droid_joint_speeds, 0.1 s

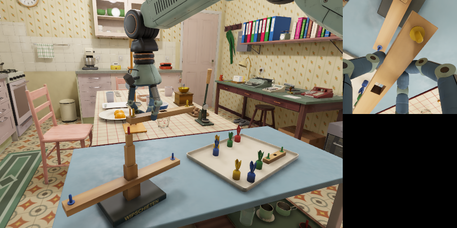R joints -29 40 59 -6 76 7, 532 290 1000, -3 -4 -100, 92 39 -4, 23, tips 0 -30 146, 9 11 142, -9 11 142. Torso joints 252. Base. Camera -51 395 1177, 92 -28 -29, -29 -96 2

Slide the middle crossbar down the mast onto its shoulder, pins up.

[-0.37, 0.04, -0.26, -0.07, 0.28, 0.32, 0.94, 0.000, 0.000, 0.000, 0.000, 0.000, 0.000, 0.000, 0.000, 0.000, 0.000, 0.000, 0.000, 0.00]
